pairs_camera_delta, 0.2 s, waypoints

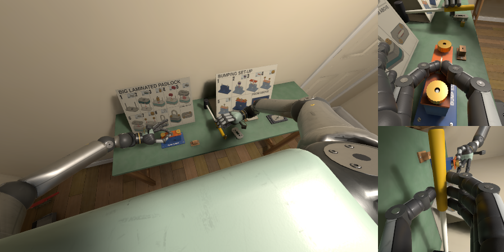R 185 -6 778, -92 39 -2, -22 -56 -80, 12, tips 0 -15 144, 23 15 146, 0 15 146, -23 15 146. L -118 44 730, 89 -12 43, 34 82 -46, 0, tips 0 7 144, 23 -79 145, 0 -6 145, -23 -78 145. Base. Head -16 58. Camera 1600, 0 -52 -85

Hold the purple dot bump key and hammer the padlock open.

R: position x=-7 y=+8 z=+15 rotation rx=+4.9 ry=+7.4 rz=-5.1 grip=-12 thumb thumb_x=+0 thumb_y=+21 thumb_z=-11 index index_x=+0 index_y=-14 index_z=-5 middle middle_x=+0 middle_y=-10 middle_z=-4 ring ring_x=+0 ring_y=-9 ring_z=-3 | L: position x=-1 y=+0 z=+0 rotation rx=+0.1 ry=+0.0 rz=+0.0 thumb thumb_x=+0 thumb_y=-19 thumb_z=-12 index index_x=+0 index_y=+0 index_z=+0 middle middle_x=+0 middle_y=+30 middle_z=-19 ring ring_x=+0 ring_y=-1 ring_z=+0 | base forward=+0 left=+0 turn_left=+0.0 | head pan=+0.1 tilt=-0.1
